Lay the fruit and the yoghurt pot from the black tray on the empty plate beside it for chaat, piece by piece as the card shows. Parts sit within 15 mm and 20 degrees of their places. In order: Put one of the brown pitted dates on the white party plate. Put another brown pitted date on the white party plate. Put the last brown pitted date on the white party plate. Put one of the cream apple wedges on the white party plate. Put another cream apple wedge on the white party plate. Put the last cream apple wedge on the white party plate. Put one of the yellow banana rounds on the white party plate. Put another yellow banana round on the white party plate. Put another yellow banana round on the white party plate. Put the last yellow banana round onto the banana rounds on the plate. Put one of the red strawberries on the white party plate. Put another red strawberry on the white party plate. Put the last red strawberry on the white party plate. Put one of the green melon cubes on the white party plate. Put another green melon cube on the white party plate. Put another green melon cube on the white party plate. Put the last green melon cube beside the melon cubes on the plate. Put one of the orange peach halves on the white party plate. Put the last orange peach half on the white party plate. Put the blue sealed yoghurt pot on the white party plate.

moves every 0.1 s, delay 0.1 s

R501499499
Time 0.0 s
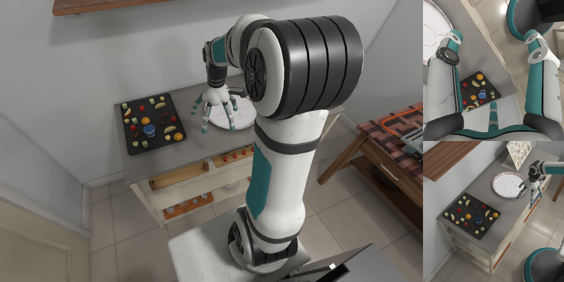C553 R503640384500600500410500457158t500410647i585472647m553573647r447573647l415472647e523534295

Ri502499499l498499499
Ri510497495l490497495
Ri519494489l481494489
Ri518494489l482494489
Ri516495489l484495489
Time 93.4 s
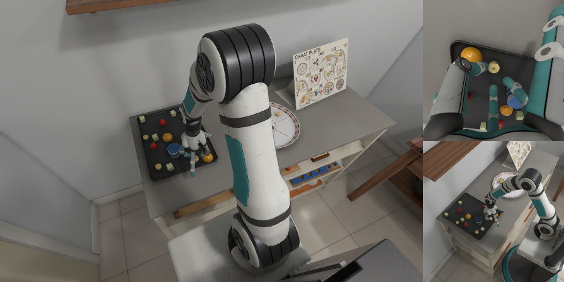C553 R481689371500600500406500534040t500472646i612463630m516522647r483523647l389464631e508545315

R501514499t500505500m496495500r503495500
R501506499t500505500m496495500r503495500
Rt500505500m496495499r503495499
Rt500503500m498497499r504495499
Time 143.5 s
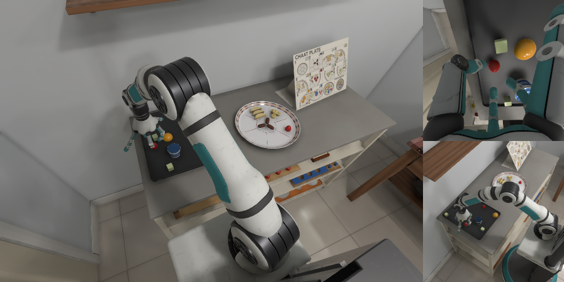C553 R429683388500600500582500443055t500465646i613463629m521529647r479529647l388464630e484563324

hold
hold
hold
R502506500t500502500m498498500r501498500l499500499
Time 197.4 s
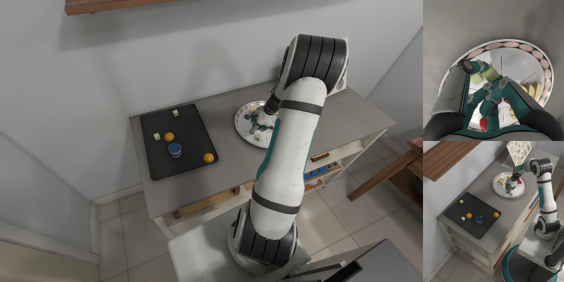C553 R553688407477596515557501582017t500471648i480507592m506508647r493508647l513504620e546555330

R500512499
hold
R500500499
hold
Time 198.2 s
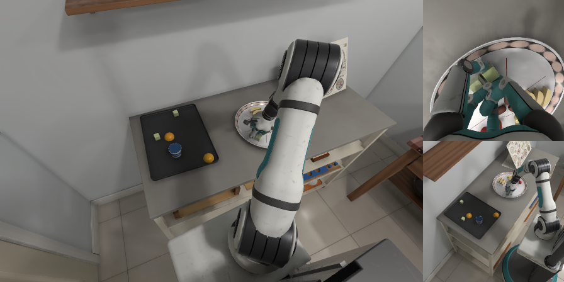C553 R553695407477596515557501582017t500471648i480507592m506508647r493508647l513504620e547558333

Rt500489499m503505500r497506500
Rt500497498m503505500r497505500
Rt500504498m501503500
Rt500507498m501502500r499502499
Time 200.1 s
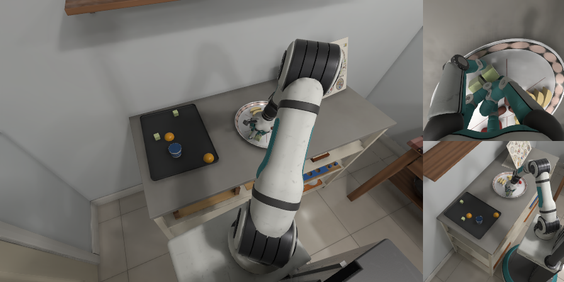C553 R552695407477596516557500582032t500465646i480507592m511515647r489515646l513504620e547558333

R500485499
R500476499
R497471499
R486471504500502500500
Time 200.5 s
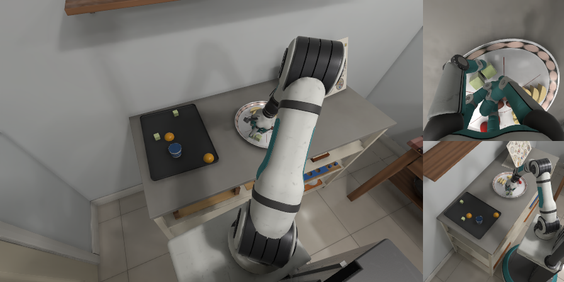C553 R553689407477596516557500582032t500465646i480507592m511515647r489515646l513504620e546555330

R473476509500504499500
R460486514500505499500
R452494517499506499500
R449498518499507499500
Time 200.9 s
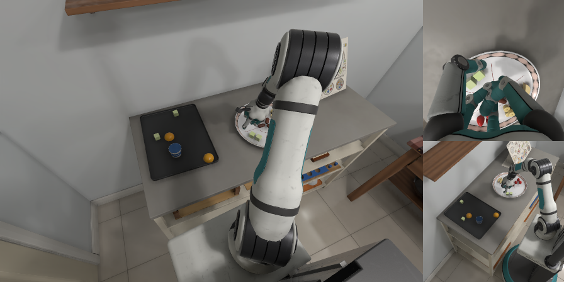C553 R542679411479596517561499579032t500465646i480507592m511515647r489515646l513504620e539551327

R449499518499507498500
R450499518498507498500
R450499518497507498500
R450499518497508497500
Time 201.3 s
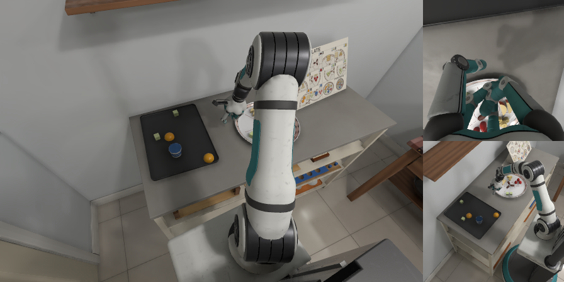C553 R519679420484597516570500572032t500465646i480507592m511515647r489515646l513504620e529553331

R450499518498508497500
R450499518498508498500
R450499518498508499500
R450499519498507499500
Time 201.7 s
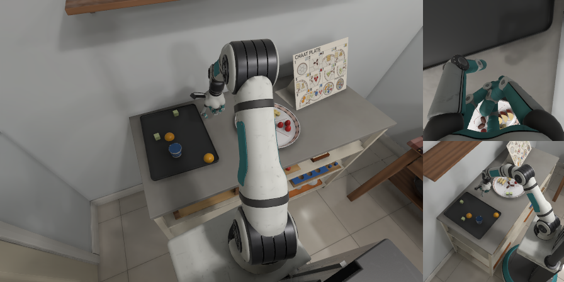C553 R497679428490599513578499563032t500465646i480507592m511515647r489515646l513504620e517560337

R450499518499507500500
R450499518500507500500
R452499518500507500500
R455499517501506501500
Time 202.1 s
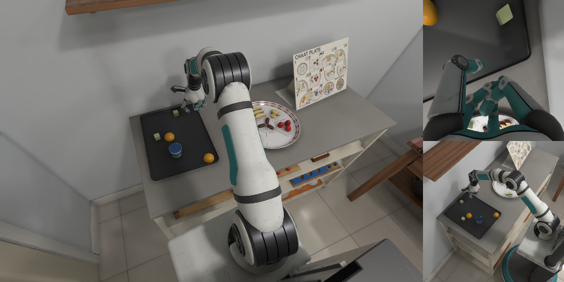C553 R474679437493599511584500554032t500465646i480507592m511515647r489515646l513504620e506571342

R459500515501505501500
R467501511500504500500
R475504508500503500500
R486506506501502501500
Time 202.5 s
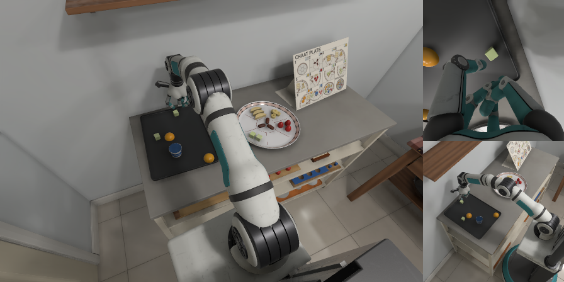C553 R456679443494599512589499546032t500465646i480507592m511515647r489515646l513504620e497584347

R494507503501502501500
R499503501
R500501499
R501499499
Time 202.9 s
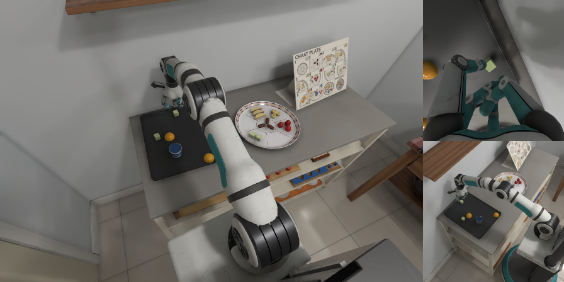C553 R451682445494599512590500544032t500465646i480507592m511515647r489515646l513504620e495590348

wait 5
R502499499
hold
hold
hold
R503506500500499500500
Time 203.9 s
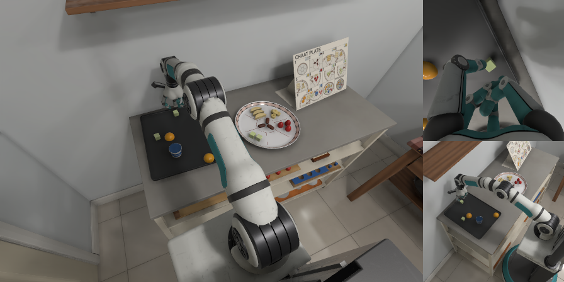C553 R451682445494599513590500544032t500465646i480507592m511515647r489515646l513504620e495590348

R503514500500498500500
R503521500500498500500
R502523500
R502519499
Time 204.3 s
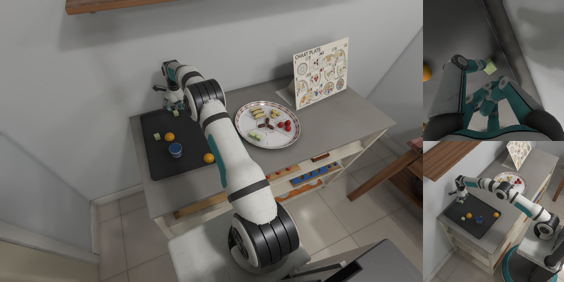C553 R452688445494599512589500546032t500465646i480507592m511515647r489515646l513504620e495593349

R501511499
R501505499
hold
hold
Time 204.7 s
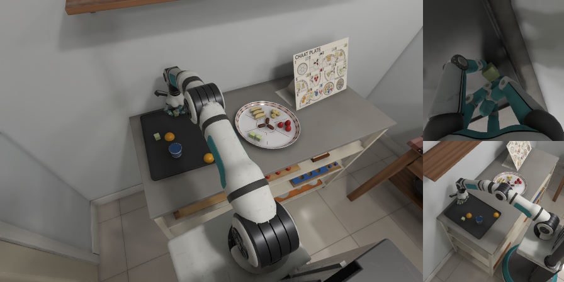C553 R452695445494599512589500546032t500465646i480507592m511515647r489515646l513504620e495596350

Rt500508500m496495500r504495500
hold
Rm496495500r504495500
Rm497496499r503496500
Rt500503499m497496499r504495499
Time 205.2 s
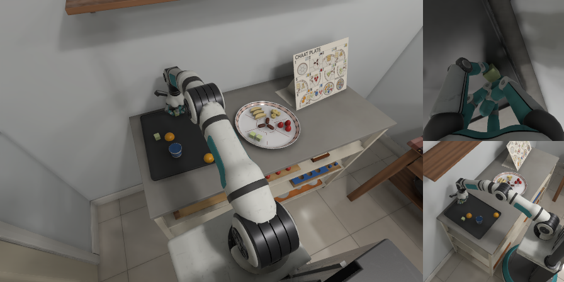C553 R452695445494599512589500546021t500472647i480507592m508511647r492511647l513504620e495596350

Rt500506498m496494498
Rt500511495m496493497r504494498
Rt500514494m495492496r505493497
Rm494491495r506492496
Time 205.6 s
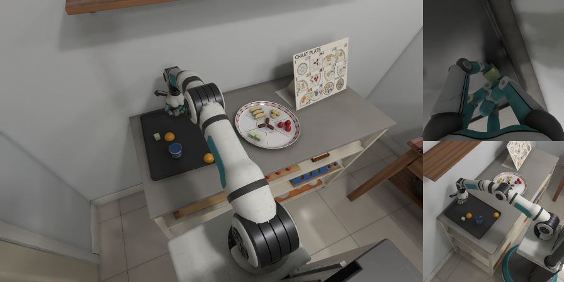C553 R452695445494599512589500546018t500473647i480507592m507509648r493510648l513504620e494596350

Rm493490493r506491494
hold
hold
R501493499
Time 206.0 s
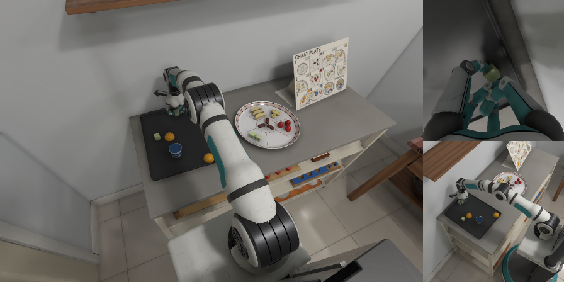C553 R452695445494599512589499546017t500474647i480507592m507509648r494510648l513504620e494596350

R501485499
R501476500
R503470499500498500500
R514468495500492500500
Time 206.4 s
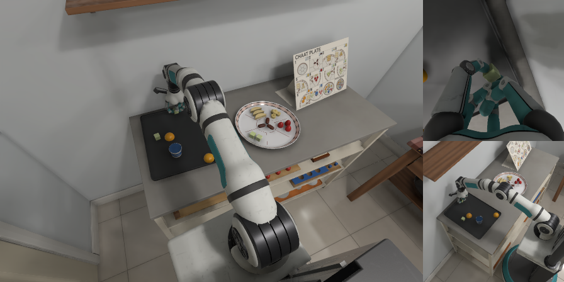C553 R452689445494599513589500546017t500474647i480507592m507509648r493510648l513504620e495593349

R528472490500485500500
R541481487500480500500
R550491484499476500500
R554497483499474500500
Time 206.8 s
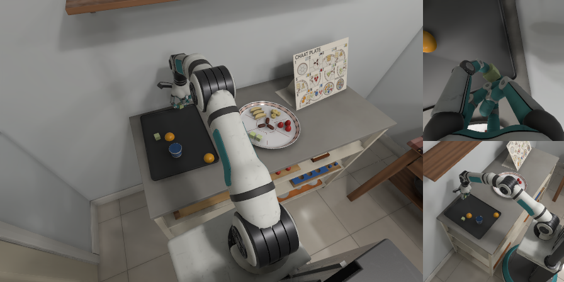C553 R460678443492599512580499560017t500474647i480507592m507509648r493510648l513504620e502578345

R554499483499474500500
R554499483499472500500
R553499483500471500500
R553499483500471500500
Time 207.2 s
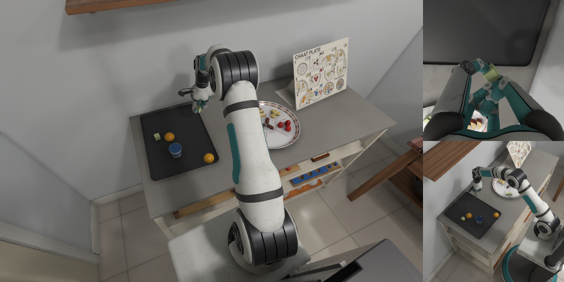C553 R487677434488599506545500589017t500474647i480507592m506510648r493510648l513504620e513567342

R553499483500470499500
R553499483499470499500
R553499483499470500500
R553499483500471500500
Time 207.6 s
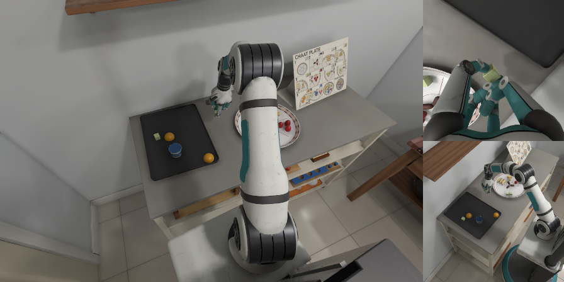C553 R510677427486599500501500600017t500474647i480507592m506510648r493510648l513504620e524562339

R552499482500471499500
R552499482500471499500
R552499483500472499500
R552502483499474499500
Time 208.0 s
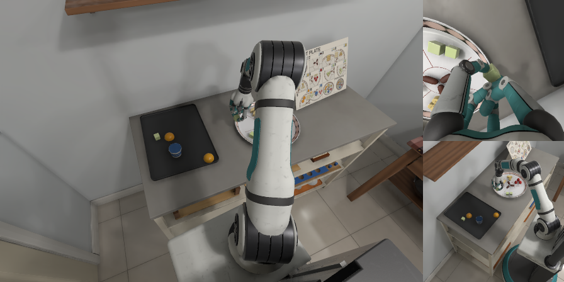C553 R533677419487599495458499591017t500474647i480507592m506510648r493510648l513504620e534560337

R550507483499476499500
R542517486500478500500
R531525490500481500500
R516529494500489499500
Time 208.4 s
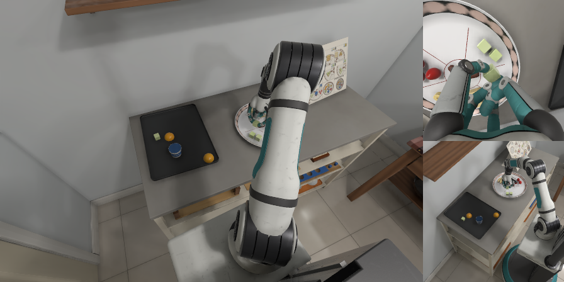C553 R555681413490599490427500569017t500474647i480507592m506510648r493510648l513504620e543561337

R504527498
R499520498
R499512499
R500505499
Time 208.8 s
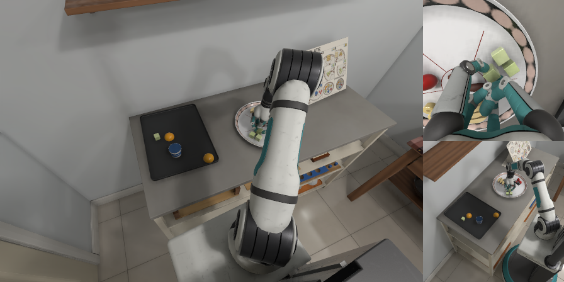C553 R559693411492599489421500561017t500474647i480507592m506510648r493510648l513504620e545567341

hold
hold
hold
hold
hold
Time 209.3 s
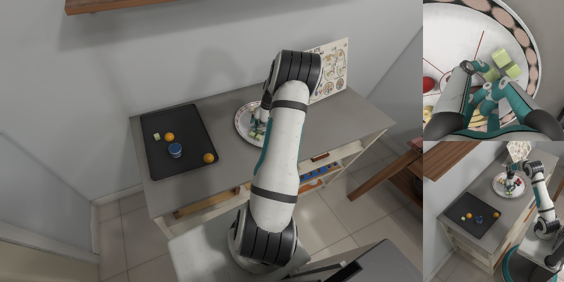C553 R559695411492599489421500561017t500474647i480507592m507509648r493510648l513504620e545568341

hold
R498499499
hold
hold
hold
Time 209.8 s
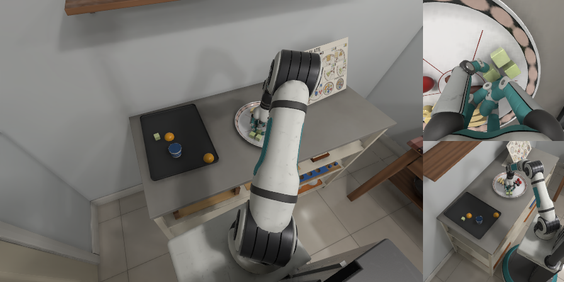C553 R559695411492599489421500561017t500474647i480507592m506509648r493510648l513504620e545568341

Rt500490500m504505500r496505500
hold
hold
Rt500496500
Rm501501500r499501500
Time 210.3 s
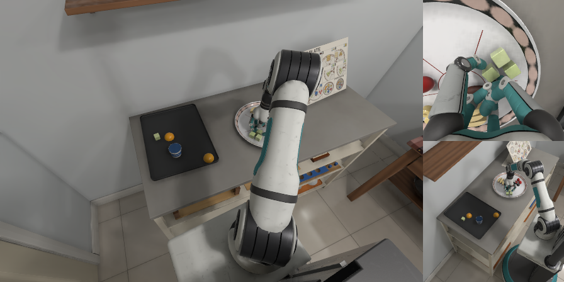C553 R559695411492599489421500561030t500465647i480507592m510513647r490514648l513504620e545568341

Rr500500499
Rm500500499r500500499
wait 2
R500493498
R500485498500499500500
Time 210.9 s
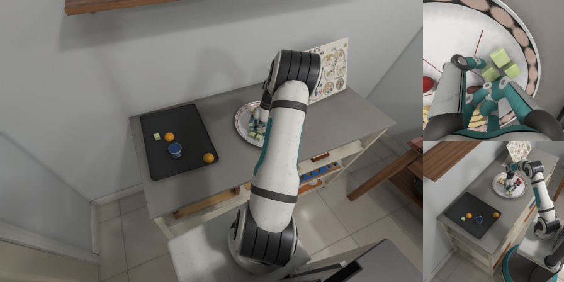C553 R559694411492599489421500561032t500463647i480507592m510514647r490514647l513504620e545568341

R500476499
R498470499
R485471498500502500500
R471476498500503500500
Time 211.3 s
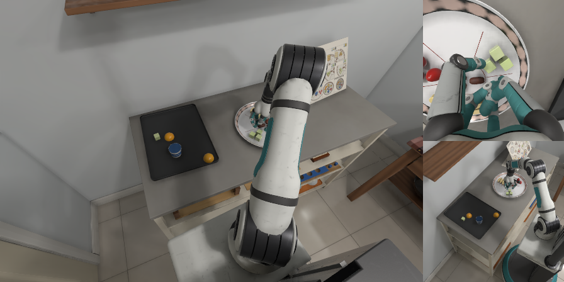C553 R558685411492599489421500561032t500463647i480507592m510514647r490514647l513504620e544563338

R458486497500504500500
R451495497501505500500
R448499496501504499500
R447499496501505499500
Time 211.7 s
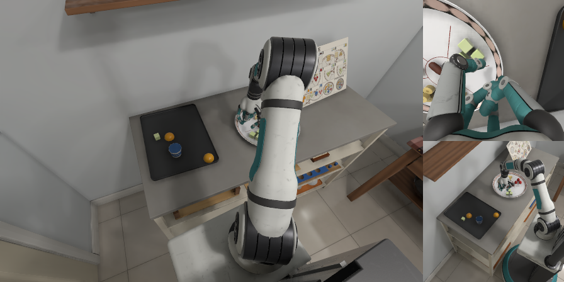C553 R538679410492599491425500566032t500463647i480507592m510514647r490514647l513504620e536557334

R447499496502505499500
R448499495503505499500
R448498495503505498500
R448499496502506498500
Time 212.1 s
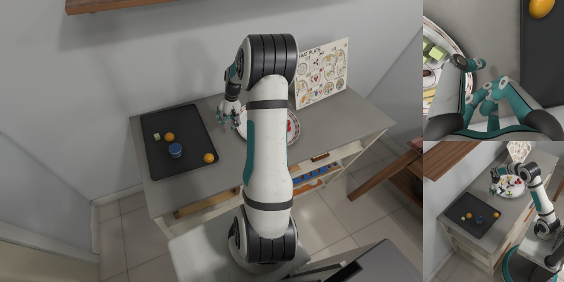C553 R515679409494600494430500572032t500463647i480507592m510514647r490514647l513504620e526554332

R448499497502506498500
R448499497502505498500
R448499496502505498500
R448499496502506499500
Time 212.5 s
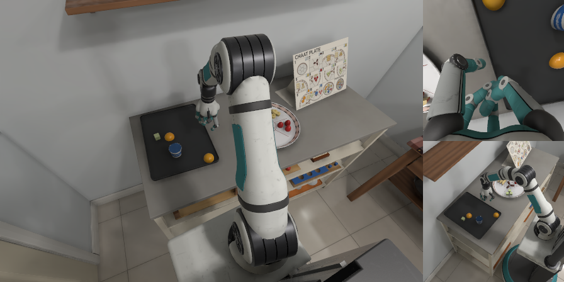C553 R491679408498600498437501577032t500463647i480507592m510514647r490514647l513504620e515554330

R448499496502506499500
R448499497501505499500
R448499497501505500500
R449500497501505500500
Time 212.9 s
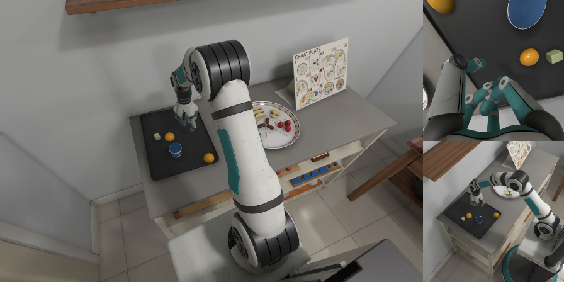C553 R468679406500600500444500583032t500463647i480507592m510514647r490514647l513504620e504557330

R449499496500505501500
R450499496500505501500
R454499497500504501500
R458500498500503501500
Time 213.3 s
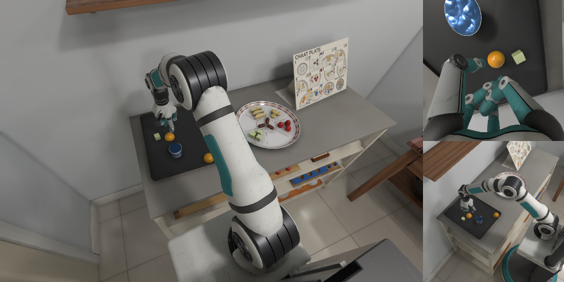C553 R445679405501600500451500587032t500463647i480507592m510514647r490514647l513504620e493563330

R466501498500503501500
R475504498
R485506499500501501500
R493507499500501500500
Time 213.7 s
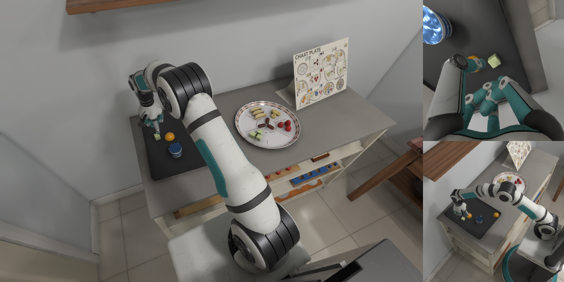C553 R431680404500600500454500589032t500463647i480507592m510514647r490514647l513504620e485570331

R499503499
hold
hold
hold
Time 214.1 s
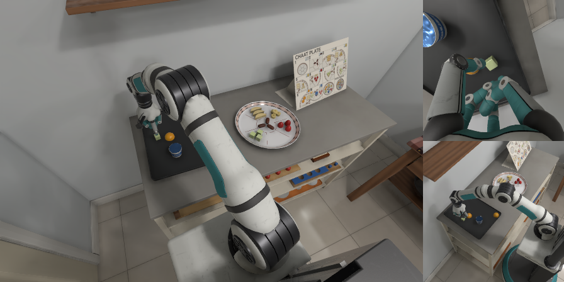C553 R429682404500600500454500589032t500463647i480507592m510514647r490514647l513504620e484572332

hold
hold
hold
R503499500
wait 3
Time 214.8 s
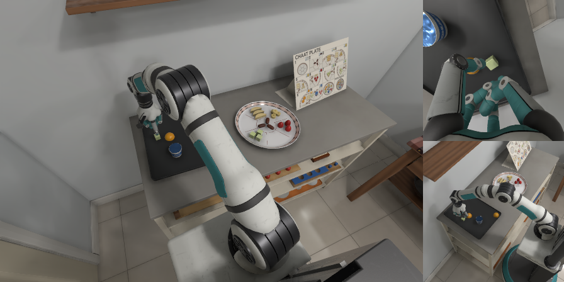C553 R430682404500600500454500589032t500463647i480507592m510514647r490514647l513504620e484572332

R502506501
R502514502500499501500
R502521501
R501524501
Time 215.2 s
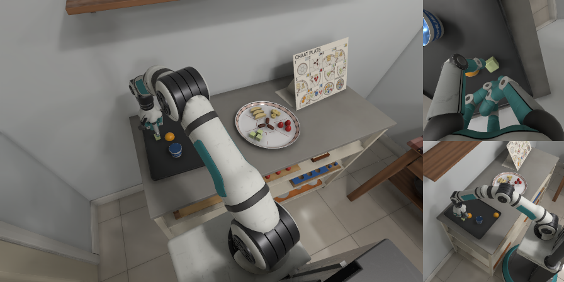C553 R430687405500600500453500589032t500463647i480507592m510514647r490514647l513504620e484574333

R501520500
R501511499
R502504499
hold
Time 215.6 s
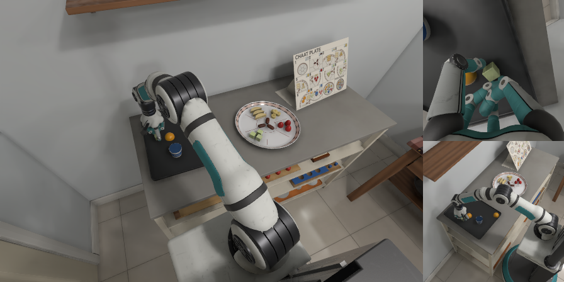C553 R430694405500600500453500589032t500463647i480507592m510514647r490514647l513504620e482578335

hold
hold
Rt500510500m496495500r504495500
R501499499
Rm496495500r504495500
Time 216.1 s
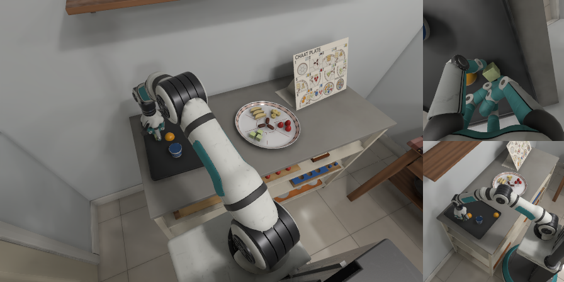C553 R430694405500600500454500589026t500468647i480507592m509512647r491513647l513504620e482578335

Rr502497499
Rt500504499m497495499r503495498
Rt500507498m496494498r504493497
Rt500512494m495493496r506492495
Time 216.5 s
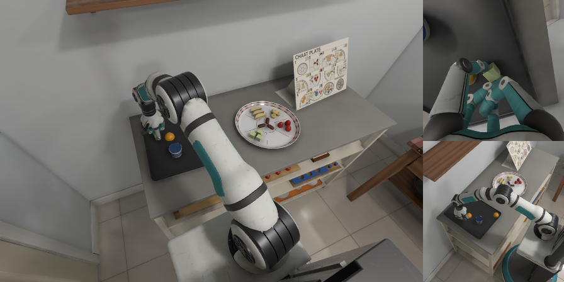C553 R430694405500600500453500589019t500472647i480507592m507509648r493510648l513504620e482578335

Rm495492495r507492495
Rt500511495m496493495r508491493
Rt500507497m496494496
hold
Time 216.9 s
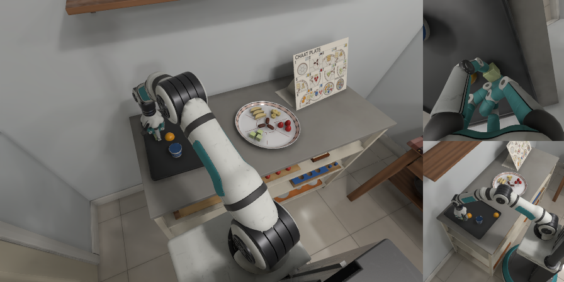C553 R430695405500600500453500589017t500473647i480507592m507509648r494509647l513504620e482578335

hold
R501492500
R501485500
R501476499
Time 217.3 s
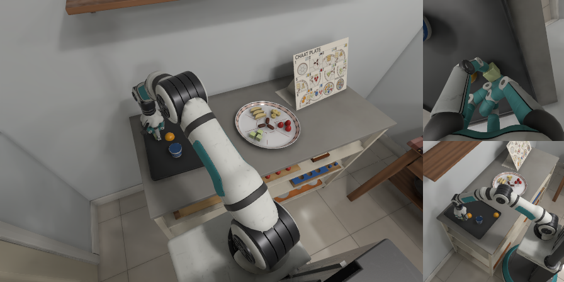C553 R430692405500600500453500589017t500472647i480507592m507509648r494509647l513504620e483578335

R504470499
R514468500500498500500
R528472499500497500500
R541482499500496500500
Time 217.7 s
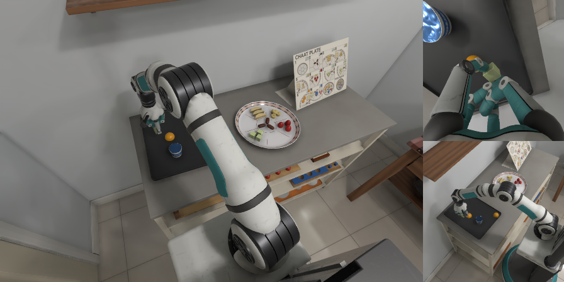C553 R434680405500600500452500588017t500472647i480507592m507508648r494509647l513504620e486571332

R551492500500495500500
R554497500500495499500
R554498499500495499500
R554499499500495500500
